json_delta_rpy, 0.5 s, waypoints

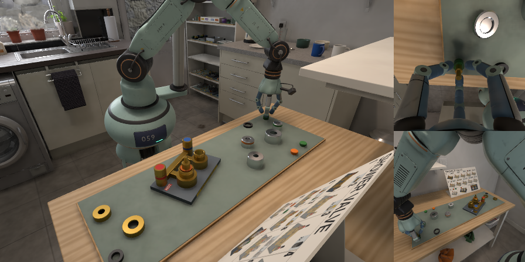R 273 448 46, -1 0 -100, -26 -97 0, 27, tips 0 -21 146, 18 10 147, -19 11 147. Base. Camera 901 -203 469, -77 39 -51, 46 89 -2

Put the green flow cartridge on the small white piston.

{"arm": {"position": {"x": 0.0, "y": 0.0, "z": 0.3}, "rotation": {"roll": 0.2, "pitch": -0.2, "yaw": -0.5}, "grip": 0.07, "thumb": {"thumb_x": 0.0, "thumb_y": 9.0, "thumb_z": 0.0}, "index": {"index_x": -8.4, "index_y": -4.4, "index_z": 0.2}, "middle": {"middle_x": 8.4, "middle_y": -5.0, "middle_z": 0.1}}, "base": {"forward": -0.5, "left": -0.5, "turn_left": 0.0}}
